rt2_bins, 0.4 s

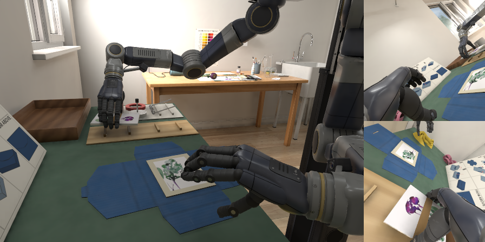R 576 -185 52, 3 2 -100, 3 100 2, 96, tips 15 -13 122, 21 106 124, 3 103 125, -13 104 121, -28 100 105. L 382 288 93, 66 -40 -64, -55 34 -77, 70, tips 15 -4 124, 21 -89 125, 4 -89 125, -13 -90 122, -28 -92 108. Base. Camera 476 591 317, -15 -93 -33, -99 15 2

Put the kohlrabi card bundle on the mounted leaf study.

0 100 176 136 127 128 71 23 128 128 128 128 128 128 128 128 128 128 128 128 128 128 128 128 128 128 128 128 128 68 128 128 128 128 128 128 128 128 128 128 128 128 128 128 128 128 128 128
